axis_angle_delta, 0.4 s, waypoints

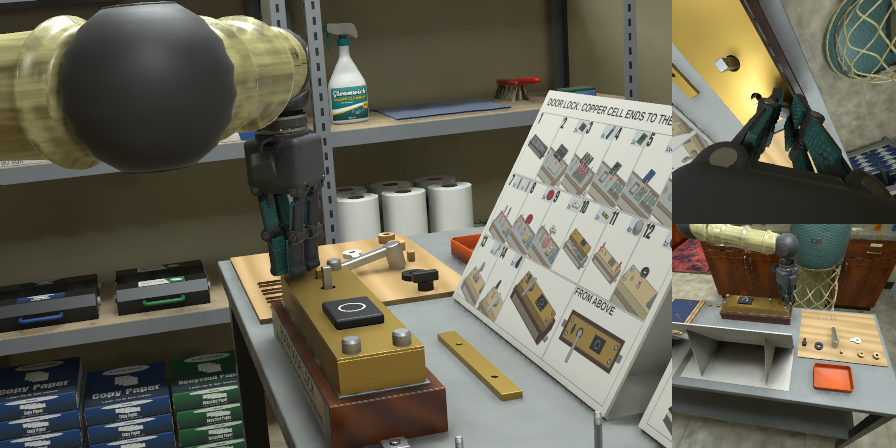R 591 -88 104, 0 0 -100, -75 66 0, 13. Camera 509 -1206 381, 12 97 -21, 99 -14 -8

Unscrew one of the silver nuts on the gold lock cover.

position: -0.1 0.1 0.0; rotation: 0.02 0.11 0.99 0.8; gripper: 2.9
